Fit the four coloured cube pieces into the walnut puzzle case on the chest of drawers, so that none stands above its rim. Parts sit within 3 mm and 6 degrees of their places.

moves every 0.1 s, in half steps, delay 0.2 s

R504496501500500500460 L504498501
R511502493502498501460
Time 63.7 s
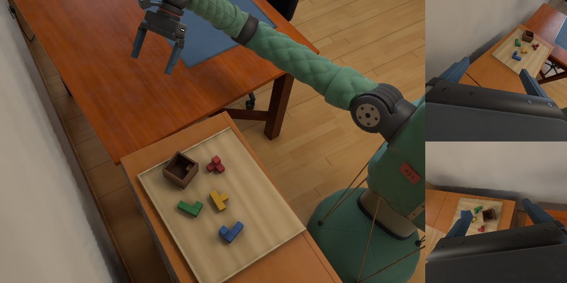C560 R455721433463565434420514558110e528782530 L547733279428557538548502588110e666793225

R521512483503496505460
R531522471510488513460 L504496498
R541532461519478525460
R550540453525470533465
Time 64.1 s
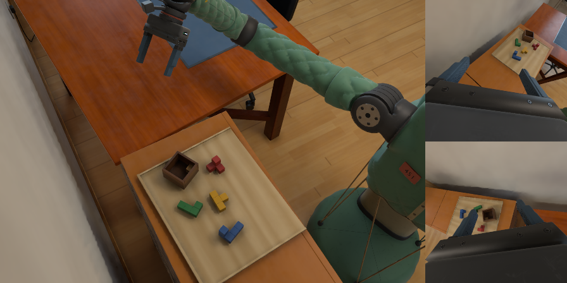C560 R458723430463565434418511557076e528783529 L547733279428557538548502588110e666793225

R555546449530464536500
R558546449532462538500
R558550449535460540500
R555550449535460540500
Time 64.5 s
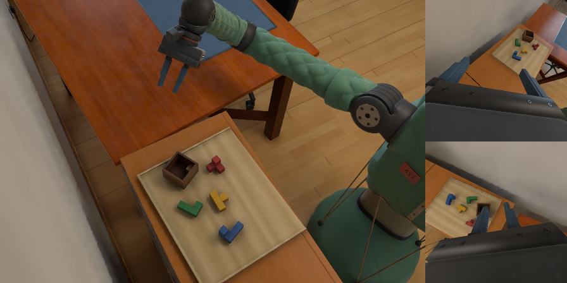C560 R468733420461569439409479535034e527788528 L547733279428557538548502588110e666793225

R555548449533458536500
R554548451534458534500
R554550454536458536500
R551550454535458533500
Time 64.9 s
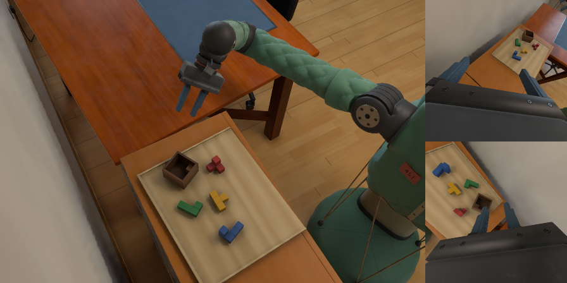C560 R481746407458573446417446492034e527789528 L547733279428557538548502588110e666793225

R551550454535456533500
R550552456537456531500
R549554457538454532500
R546550457538454530500
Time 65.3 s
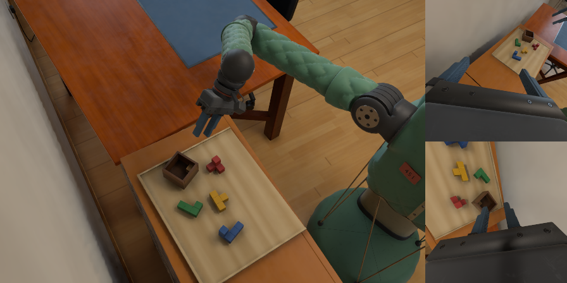C560 R490757398456575451438435455034e528784529 L547733279428557538548502588110e666793225

R545554459538452530500
R544554461539452528500e514376496
R541554461539452528500
R536556460540450527500
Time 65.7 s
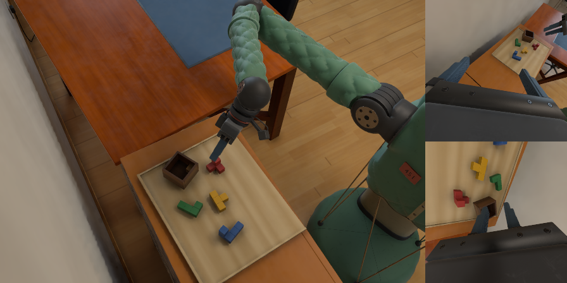C560 R499769389454578458475443421034e530765532 L547733279428557538548502588110e666793225

R533556465540450527500
R529556467541452525500
R522554472538454522500
R514548478532460518500
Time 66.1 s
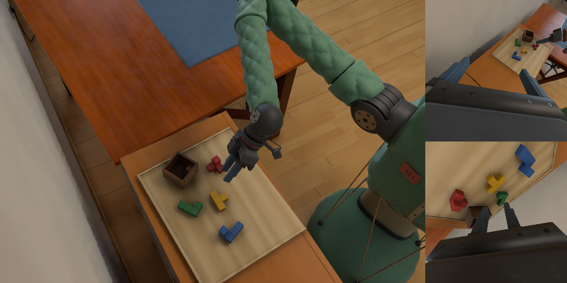C560 R506782380451580466518471406034e532738526 L547733279428557538548502588110e665793225

R507540485527468514500
R502528491518478509500
R502522494509488505500
R501514498503494502500
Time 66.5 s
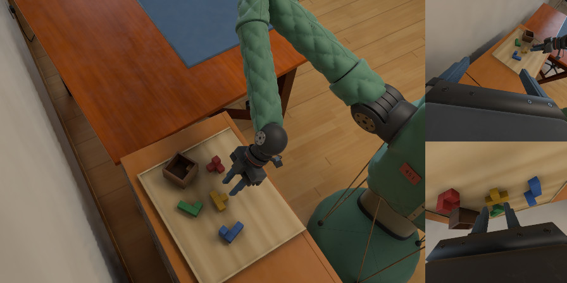C560 R508793375450582471546497411034e531721515 L547733279428557538548502588110e665793225

hold
hold
hold
R503496500
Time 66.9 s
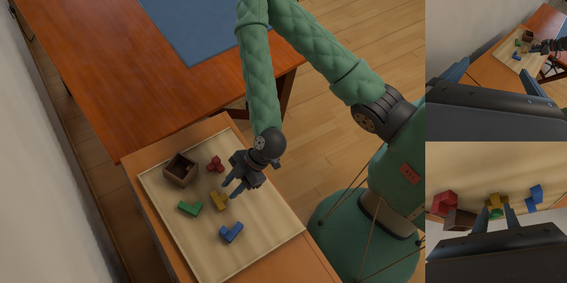C560 R508796375450582471550500413034e530720513 L547733279428557538548502588110e665793225

hold
R503496500
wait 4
R504494501
hold
R504494501
hold
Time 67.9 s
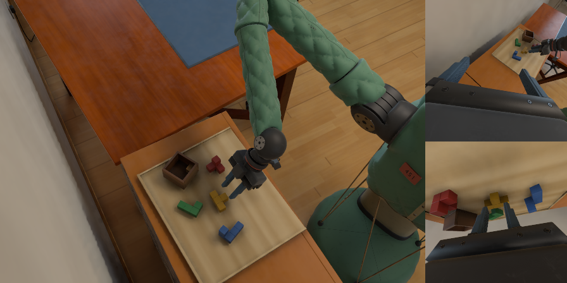C560 R508796375450582471549500413034e530719513 L547733279428557538548502588110e665793225

hold
R498512499
R494526498501498498500
R492532497
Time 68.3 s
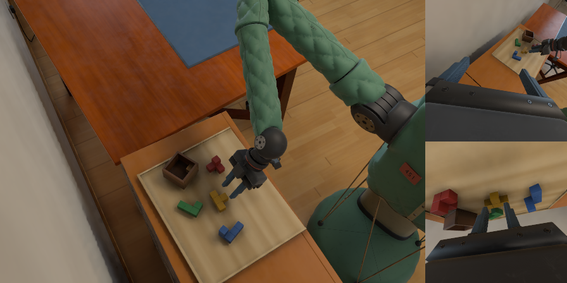C560 R508796375450582471549500413034e530719512 L547733279428557538548502588110e665793225

R494530495
R497522495
R500512497
R500504500
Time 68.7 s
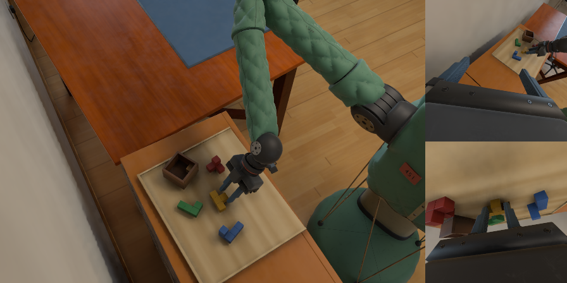C560 R506803374451582472550500414034e528720511 L547733279428557538548502588110e665793225

R502498501
hold
hold
R503496500500500500467
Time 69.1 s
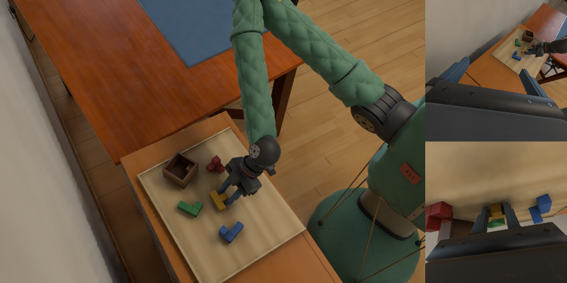C560 R506805374451582471550500414034e527721510 L547733279428557538548502588110e665793225

hold
hold
hold
R502494501
R502478501500502500500e497498495
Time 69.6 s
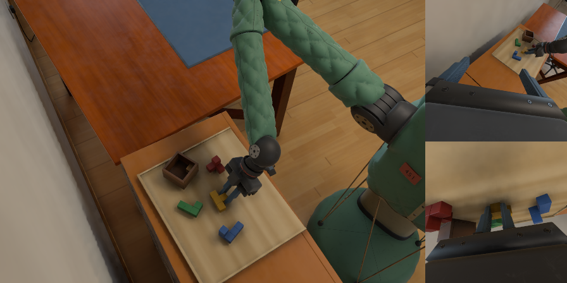C560 R506805373451582471550500414020e527721510 L547733279428557538548502588110e665793225

R502462501498508499500e501488496
R500458503489528494500
R498460503483550489500
R492462504480566487500
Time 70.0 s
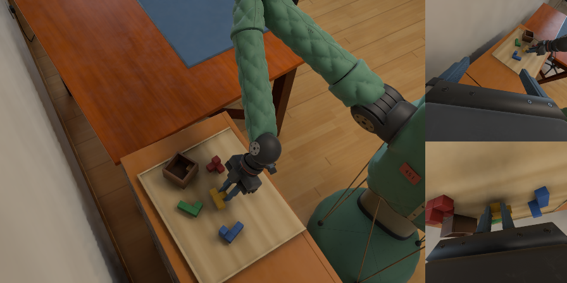C560 R505800374450582473545498411020e528721510 L547733279428557538548502588110e665793225

R488462506474576487500
R484464508473576492500 L503498500
R481466511472578493500
R481470511472578496500
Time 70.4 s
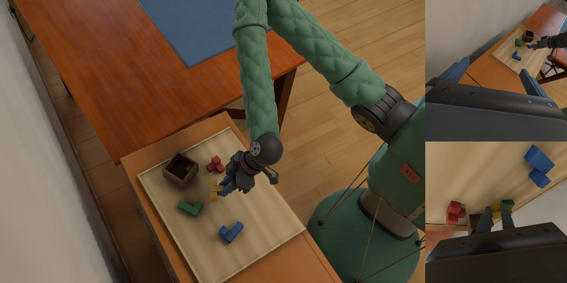C560 R503792375447583485495479402020e529714506 L547733278428557538548502588110e665793225

R481472511470580499500e494472459
R480474510469580504500e492476461
R479476511469578507500
R479478511469578511500
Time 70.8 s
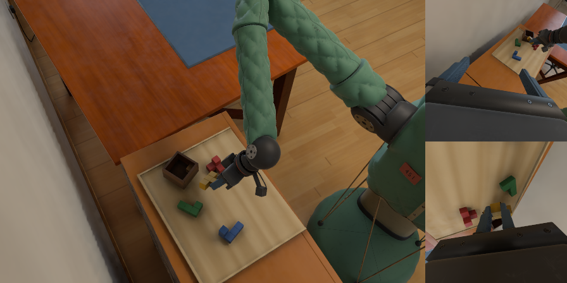C560 R498786377444583499442460429020e529707500 L547733279428557538548502588110e665793225

R479478511467576512500
R477480513466576517500
R477482513467576520500e491482457
R479484511467574522500e488486457
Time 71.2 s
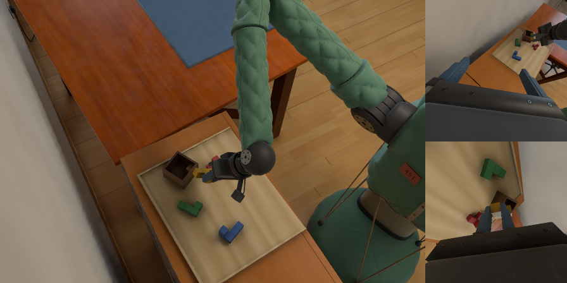C560 R492782379441580513419443485020e530702494 L547733279428557538548502588110e665793225

R477486510466572524500
R479488511465570528500
R479488511464572533500
R481488511464570536500
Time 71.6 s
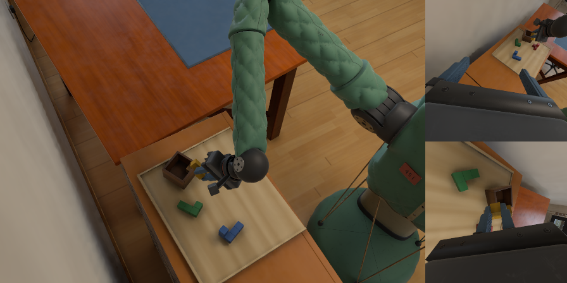C560 R487780382439575527438434543020e529699488 L547733279428557538548502588110e665793225

R481492511463568537500
R481494511464564540500e483498456
R483496509464564543500e480500454
R485498509465558541500
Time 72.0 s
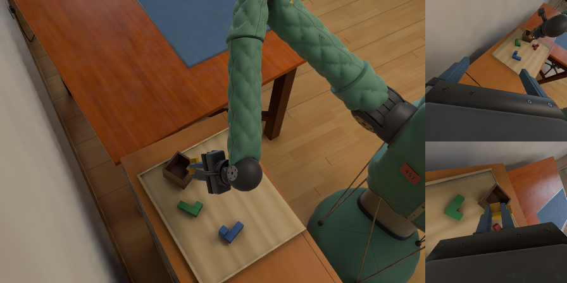C560 R482778384437567539488442581020e529695481 L547733279428557538548502588110e665793225

R488498506469550539500
R493500505474542536500
R499500502481532528500
R502502501485522519500
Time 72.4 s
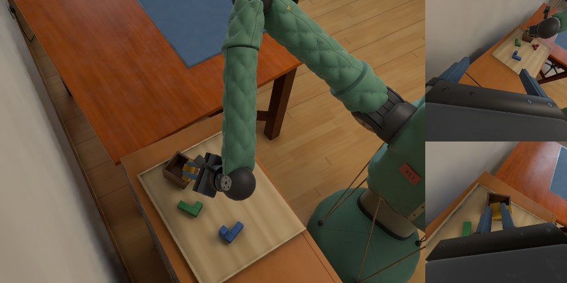C560 R478779386437559550539468586020e526695475 L547733279428557538548502588110e665793225

R502502501490514513500
hold
hold
R503496500
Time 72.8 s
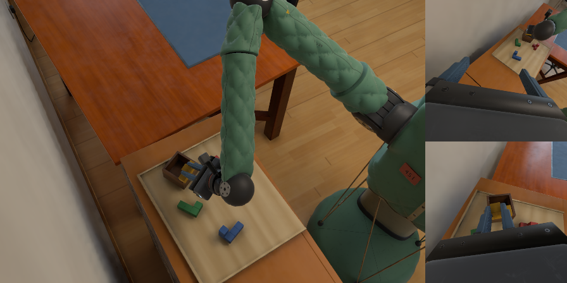C560 R478780386437556554555483582020e525695471 L547733279428557538548502588110e665793225

hold
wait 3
R492496514
R479496527
R470498535
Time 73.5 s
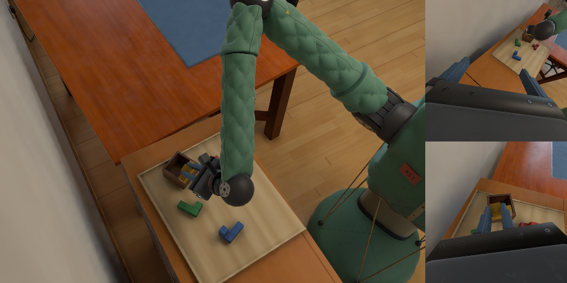C560 R477780386437556554555482582020e525695471 L547733279428557538548502588110e665793225

R468500538499500502500
R471502533e489522517
R479502524e489520507
R489502514
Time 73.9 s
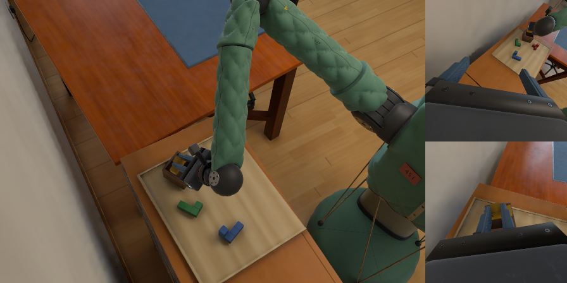C560 R470781394437556554555483582020e525698478 L547733279428557538548502588110e665793225

R497502508
R502500501
hold
hold
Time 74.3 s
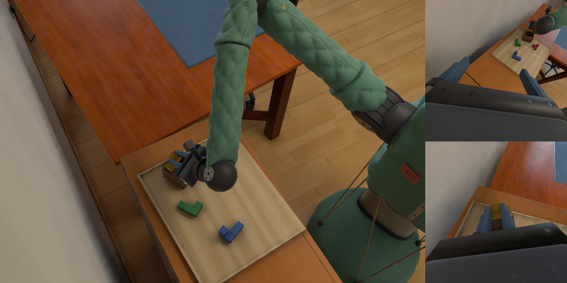C560 R467782397437556554555483582020e525701482 L547733279428557538548502588110e665793225

hold
R503498502500502500500
R503500502
R503502500
R503504500
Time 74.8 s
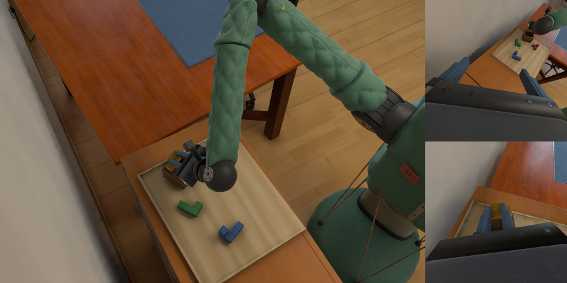C560 R467783397437556554555483582020e525701482 L547733279428557538548502588110e665793225

R504504501
R504504501
R503504500
R501502498
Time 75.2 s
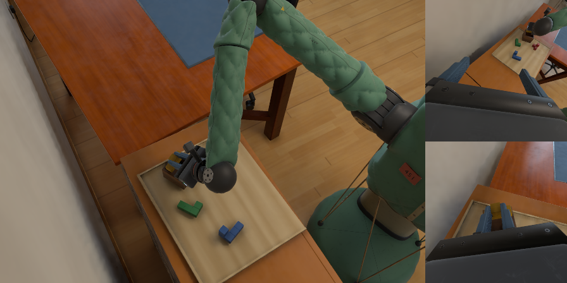C560 R467784397437556554555483582020e524701481 L547733279428557538548502588110e665793225

R501500498496500502500
R504502501491500505500
R506504505487500510500
R506504505486500512500
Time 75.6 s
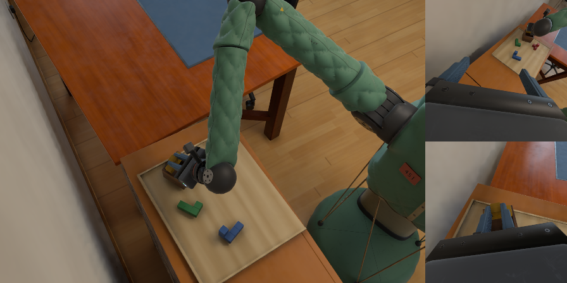C560 R467786397437556553556485582020e523702481 L547733279428557538548502588110e665793225

R506504505484500510500
R505504504489500507500
R502504504495500503500
R499504502
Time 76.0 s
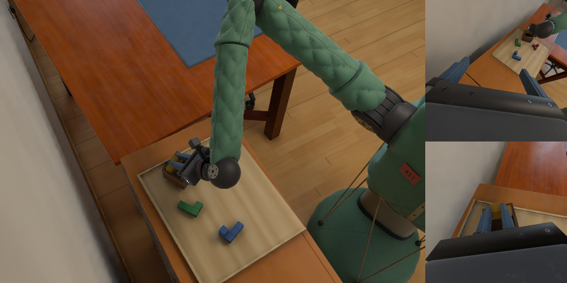C560 R468787398433557547556498583020e523705487 L547733279428557538548502588110e665793225

R499506502
R502508501
R504508501
R504506501
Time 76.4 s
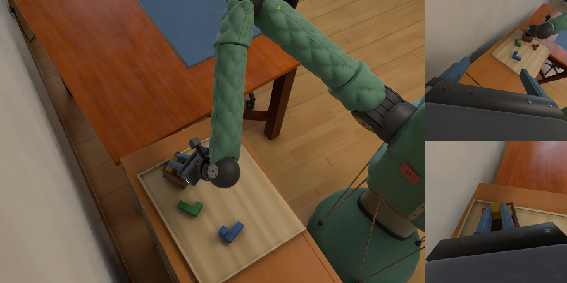C560 R467789398432557546556500583020e523707488 L547733279428557538548502588110e665793225

R502506501
R502506501
R502508501
R502508501
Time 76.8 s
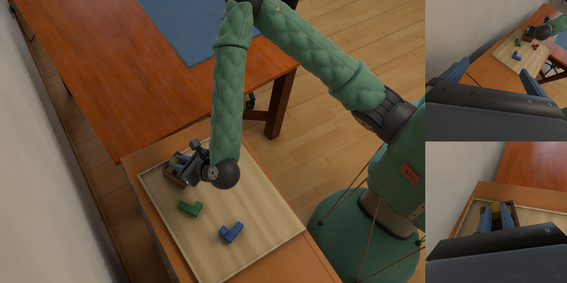C560 R467792398432557546556500583020e522708487 L547733279428557538548502588110e665793225

R502506501
R502506501
R503506502
R503506502
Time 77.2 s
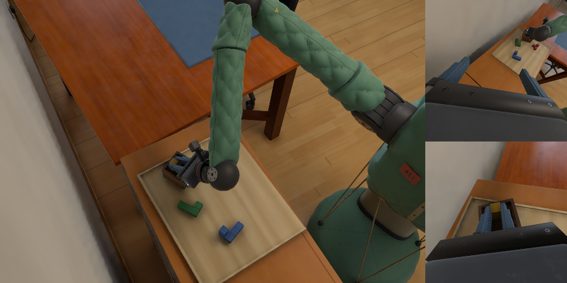C560 R467794398432557546556500583020e521708487 L547733279428557538548502588110e665793225

R503504500
hold
hold
hold
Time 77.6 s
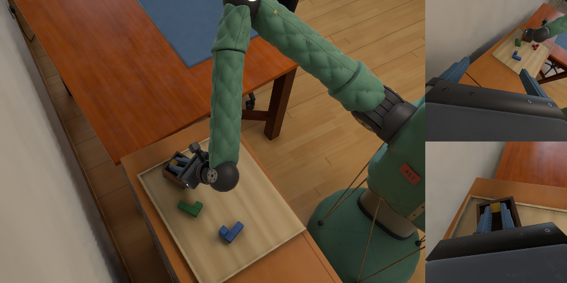C560 R467796398432557546556500583020e521709486 L547733279428557538548502588110e665793225

R502496501500500500514
R502496501500500500506
hold
hold
R504492501
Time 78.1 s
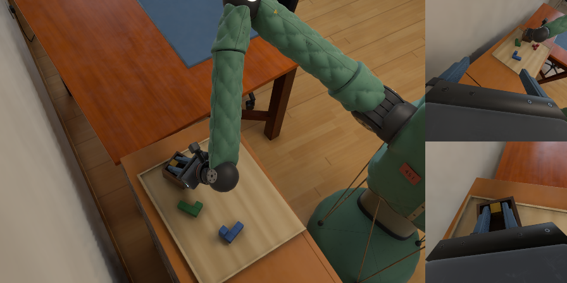C560 R467796398432557546556500583026e521709486 L547733279428557538548502588110e665793225

R504476501
R504460498498500499500
R510454490489500489500
R518460481480500474500
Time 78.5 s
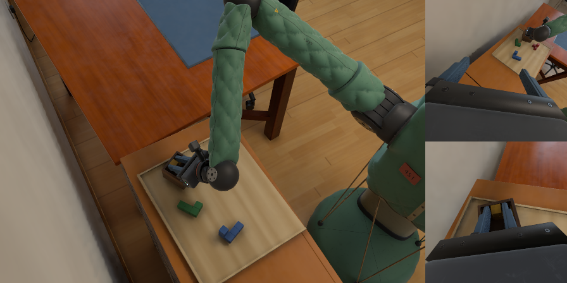C560 R467793398432557546556500583026e521709487 L547733279428557538548502588110e665793225

R528470464473502463500
R538478448467502458500
R545484436465502457500e481528498
R549486431465502454500
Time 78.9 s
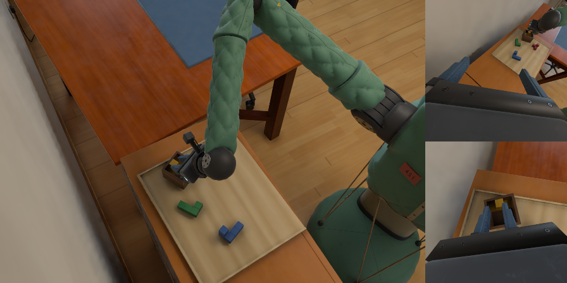C560 R471786392447577536557501582026e523710493 L547733279428557538548502588110e665793225

R553492430465502454500
R554494428465502454500
R554498428466502456500
R555500426465502454500e473532476
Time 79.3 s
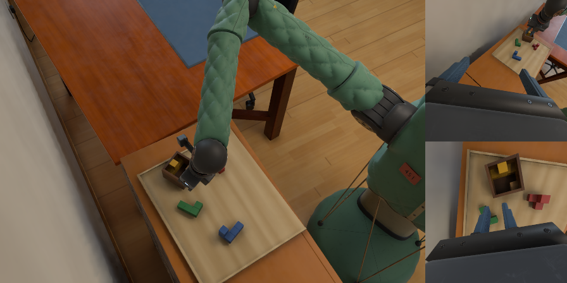C560 R481784377476596513559503581026e521715494 L547733279428557538548502588110e665793225

R555504426466502453500e469540478
R552508431467502454500e470540477
R547510437468502457500e472542481
R540512445469502458500e472546483
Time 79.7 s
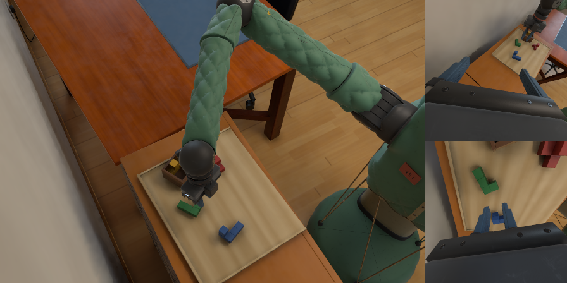C560 R492785362511599489561503579026e516722492 L547733279428557538548502588110e665793225

R533512458473502463500e476544486
R525514471479502471500
R518514484486500479500
R512510491490500487500
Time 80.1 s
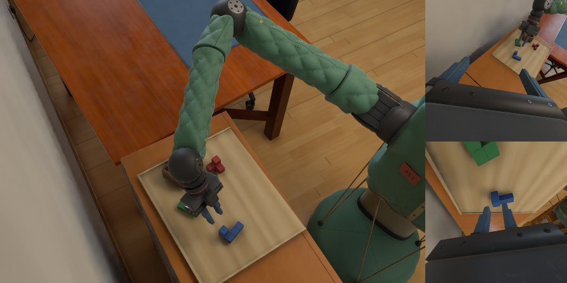C560 R500788351537587469563501578026e512731491 L547733279428557538548502588110e665793225

R508504496
hold
hold
R503498500
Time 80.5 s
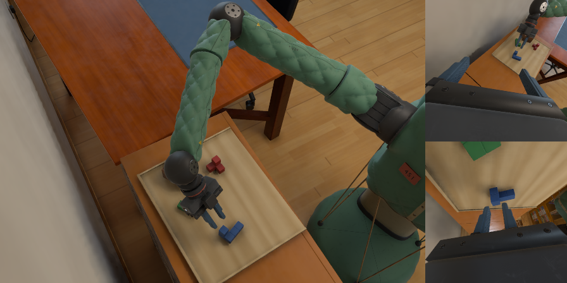C560 R501790349544582464563500578026e511735491 L547733279428557538548502588110e666793225

hold
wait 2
R507514495500500500507
R511530493
R512538491501502498500
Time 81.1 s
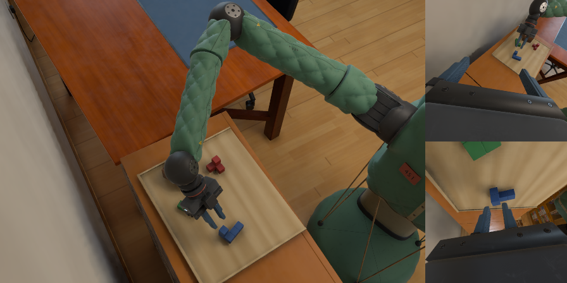C560 R501791349544582463563500577026e511735491 L547733279428557538548502588110e665793225

R512536491e486514479
R509528495e488512480
R507518498
hold
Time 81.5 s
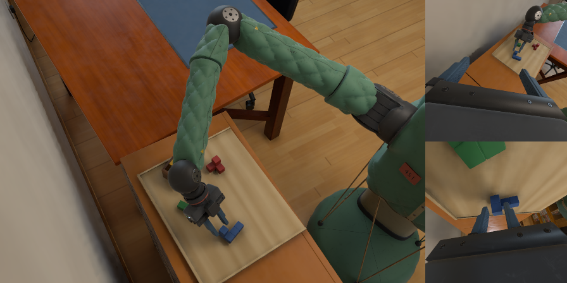C560 R503800347545582464564499577033e509737489 L547733279428557538548502588110e665793225

hold
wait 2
R503498500499500502467
hold
hold
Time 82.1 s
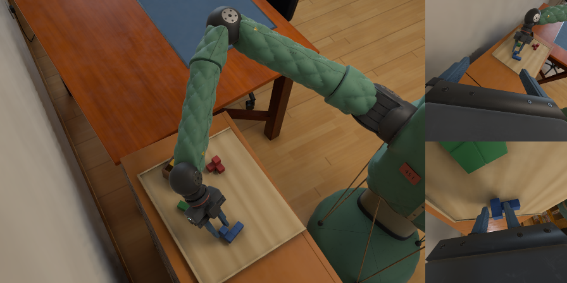C560 R504801347545582464564499577033e509737489 L547733279428557538548502588110e666793225

hold
hold
hold
R504492501
R503476502500498500500
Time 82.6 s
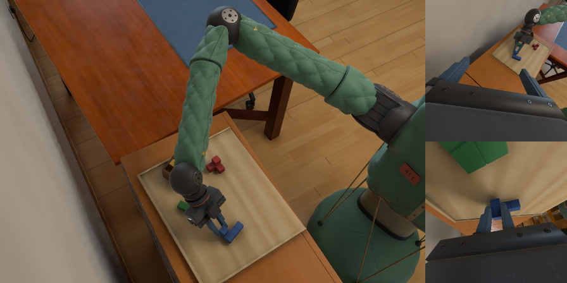C560 R504801346544582463564500577020e509737489 L547733279428557538548502588110e665793225

R500460503499494502500
R497446508487480507500
R493440515473460515500
R486442524467448520500e497526513
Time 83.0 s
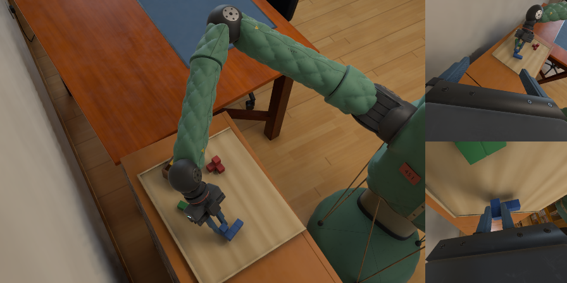C560 R503796347545582464561502580020e509736489 L547733279428557538548502588110e665793225

R480444532461442523500e498534519
R475450539459442523500e500534520
R471454543459442523500e504518518
R470460548457440525500e507512521
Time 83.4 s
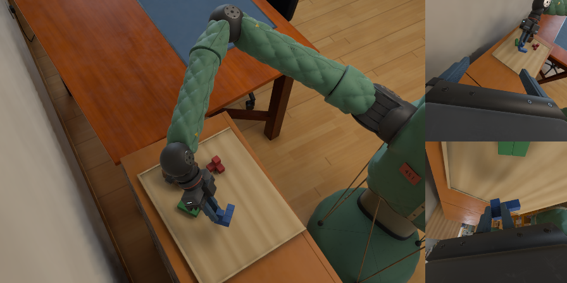C560 R498783354548578460517537591020e511743497 L547733279428557538548502588110e665793225

R470464548456442527500e505518519
R466470550456444527500
R466474550456444527500
R465478551455444528500e506512515
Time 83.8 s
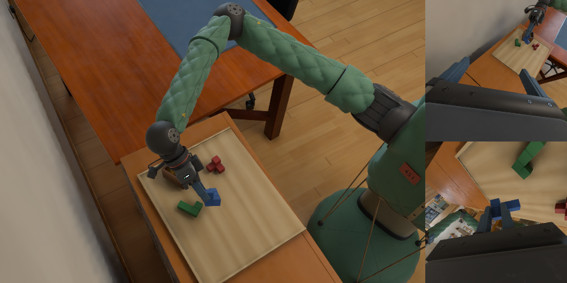C560 R492776363551574457475561576020e513746503 L547733279428557538548502588110e666793225

R465480554454444530500
R465482554454446530500
R465488551454448530500
R464492553451446530500e504512511
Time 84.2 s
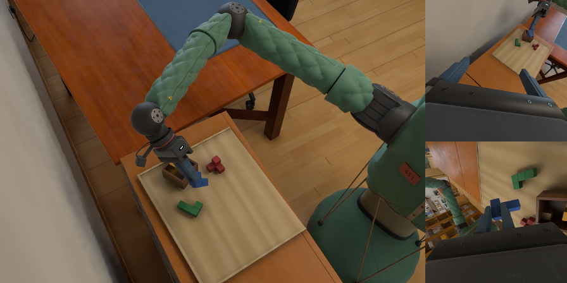C560 R483772375554570454437570534020e515751509 L547733279428557538548502588110e666793225

R466494552452448531500e504506508
R468496551450448532500
R467500548448450533500
R469506547450450534500
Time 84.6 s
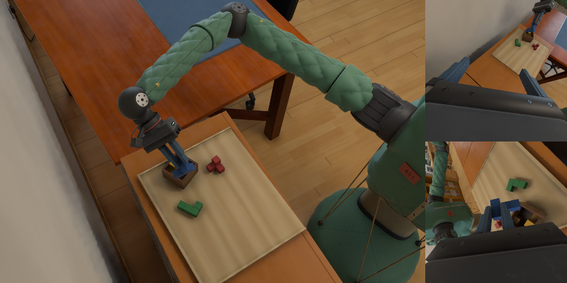C560 R475771387557566451419555480020e517756514 L547733279428557538548502588110e666793225

R471510546447450535500
R475514539448454533500
R481518531455458531500e498496496
R488518521462466526500e496488492
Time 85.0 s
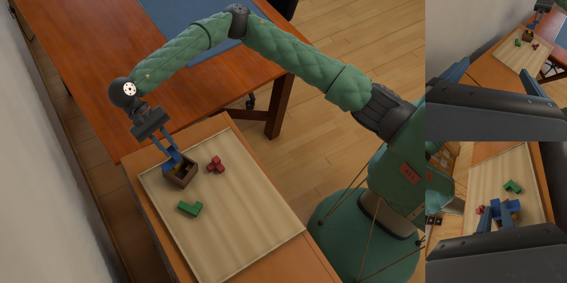C560 R467773397560560448426518435020e519761517 L547733279428557538548502588110e666793225

R494516513468474521500
R497516508480484515500
R499514504489490507500
R502506501496496502500
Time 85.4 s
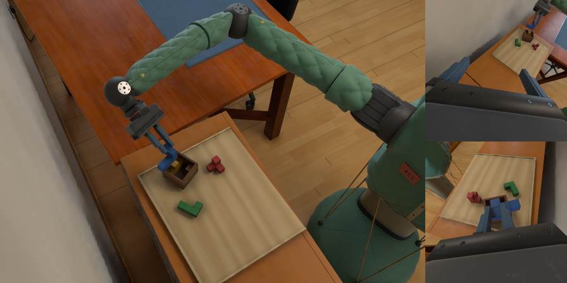C560 R464779401562557446444484419020e520762519 L547733279428557538548502588110e666793225

R504500501
R504496501
hold
hold
